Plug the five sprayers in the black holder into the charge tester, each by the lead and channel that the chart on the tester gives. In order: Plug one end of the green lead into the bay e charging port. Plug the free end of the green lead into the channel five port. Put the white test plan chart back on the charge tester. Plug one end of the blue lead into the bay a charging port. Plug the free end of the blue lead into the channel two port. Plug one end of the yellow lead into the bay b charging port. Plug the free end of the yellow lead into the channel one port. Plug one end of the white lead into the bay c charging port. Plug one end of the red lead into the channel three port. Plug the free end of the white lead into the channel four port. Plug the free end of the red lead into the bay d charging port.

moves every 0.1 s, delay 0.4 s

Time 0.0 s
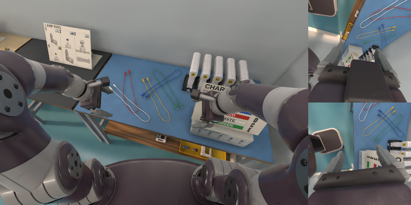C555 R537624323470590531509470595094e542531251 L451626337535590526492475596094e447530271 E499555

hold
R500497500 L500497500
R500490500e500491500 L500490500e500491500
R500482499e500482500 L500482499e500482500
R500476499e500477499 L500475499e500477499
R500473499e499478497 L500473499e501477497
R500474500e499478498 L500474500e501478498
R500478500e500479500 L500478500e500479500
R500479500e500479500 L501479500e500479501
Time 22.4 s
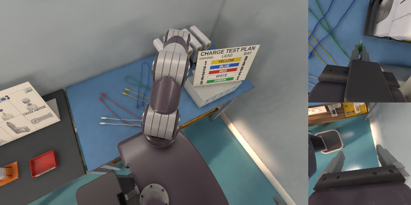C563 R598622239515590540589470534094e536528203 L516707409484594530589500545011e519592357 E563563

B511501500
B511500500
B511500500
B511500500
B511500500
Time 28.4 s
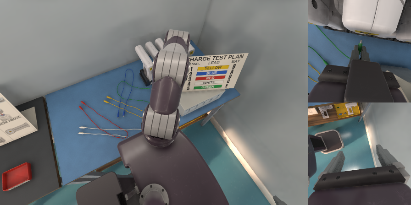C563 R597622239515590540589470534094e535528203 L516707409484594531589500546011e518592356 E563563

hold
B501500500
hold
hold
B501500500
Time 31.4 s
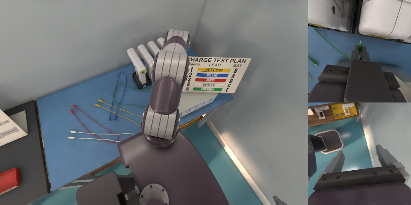C563 R598622239515590540589470534094e536528203 L516706409485594531589500546011e518592357 E563563

B510501500
B510501500
B510500500
B511500500
B510500500
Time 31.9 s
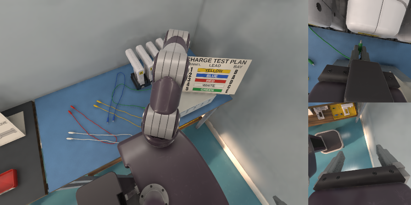C563 R597622239515590540589470534094e536528203 L516707409485594530589500546011e518592357 E563563

B510500499
B509500499
B508500500
L500499499 B506500501
B504500500
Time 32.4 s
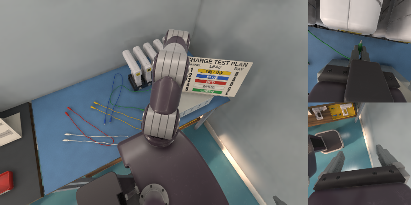C563 R597622239515590540589470534094e536528203 L516707409485594531589500546011e518592357 E563563

B503500500
hold
hold
B502500500
B504500500
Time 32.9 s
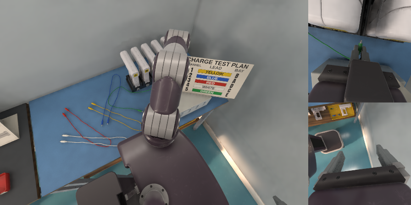C563 R597622239515590540589470534094e535528203 L516707409485594530589500546011e518592356 E563563

B506500500
B507500500
B508500500
B509500500
B510500500
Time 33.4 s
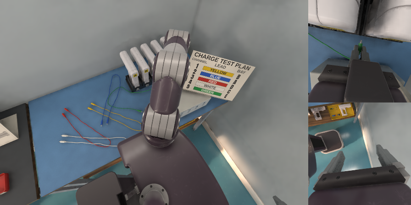C563 R598622239515590540589470534094e536528203 L516706409485594531589500546011e518592357 E563563

B510500500
B510501500
B510501500
B510500500
B510500500
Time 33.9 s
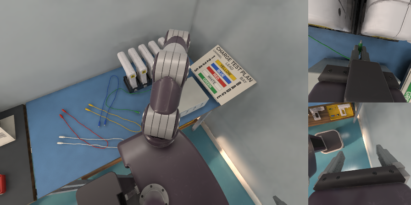C563 R597622239515590540589470534094e536528203 L516707409485594531589500546011e519592357 E563563

B509500500
B507500500
B506500500
B504500500
B503500500
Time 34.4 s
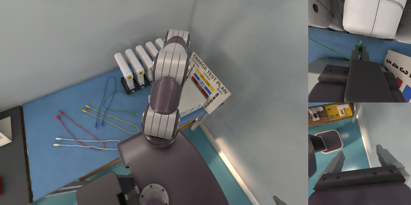C563 R597622239515590540589470534094e535528203 L516707409484594531589500546011e518592356 E563563

B502500500
B510500500
B520500500
B526500500
B519500500
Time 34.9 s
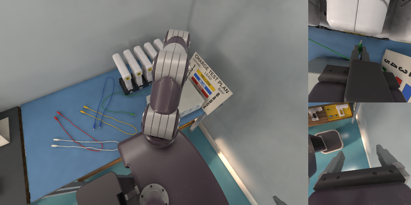C563 R597622239515590540589470534094e536528203 L516707409484594530589500546011e518592356 E563563

hold
hold
hold
hold
hold
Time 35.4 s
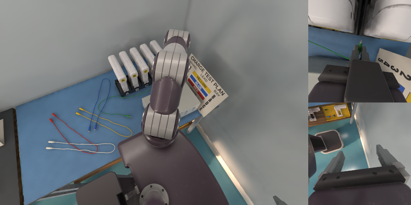C563 R597622239514590540589471534094e533528201 L514707408484594530589501546011e515592355 E563563

hold
hold
hold
hold
L498498497501500497500
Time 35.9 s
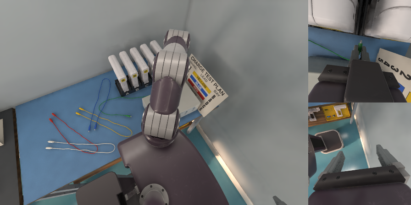C563 R598622239515590540589470534094e536528203 L516706409485594531589500546011e519592357 E563563

L498499496501500494500
L497499494501500492500
L496499493501501490500
L496498493502501489500
L495499493502500489500
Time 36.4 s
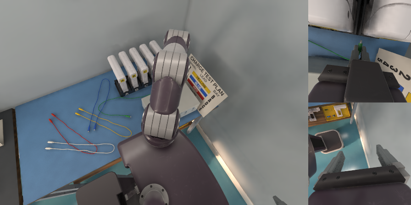C563 R597622239515590540589470534094e536528203 L516707408488594531589496546011e517592356 E563563

L495499493502500489500
L496498494502501489500
L497498495501501491500
L498499496501500493500
hold
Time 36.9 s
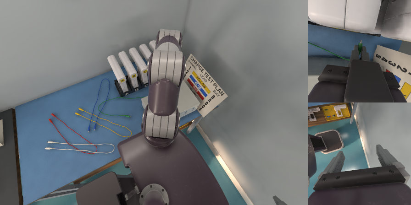C563 R597622239515590540589470534094e536528203 L513707406504594534587480545011e508590354 E563563

hold
L500498499
hold
L500500499
L502504502
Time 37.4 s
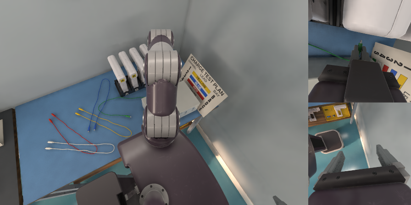C563 R598622239515590540589470534094e536528203 L512707404516592536584469544011e504590355 E563563

L505508506502499501500
L507511509503499502500
L508511509503499502500
L508511509503499501500
L508511509503499501500
